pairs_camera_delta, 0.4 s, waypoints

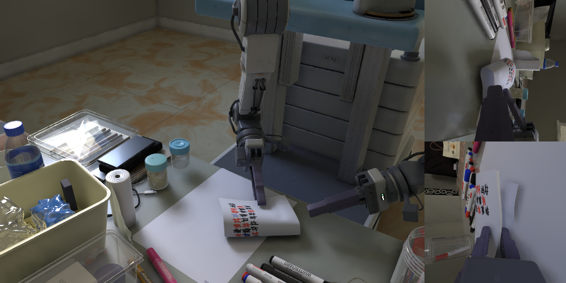R 103 129 805, 7 82 -57, -2 57 82, 17. L 202 136 750, -93 33 15, -36 -76 -54, 0. Camera 561, 0 -85 -53

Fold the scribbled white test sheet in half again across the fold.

R: position x=+0 y=+2 z=+2 rotation rx=+0.7 ry=+0.0 rz=+0.1 grip=+1 | L: position x=-81 y=-4 z=-36 rotation rx=+2.3 ry=+2.4 rz=-3.0
